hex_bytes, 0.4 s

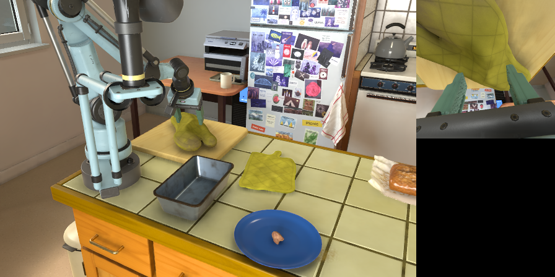R -62 432 1072, 11 89 45, -97 0 24, 65. Camera 517, 0 43 90, 100 1 0

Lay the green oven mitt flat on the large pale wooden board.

65D8034D6800800800000
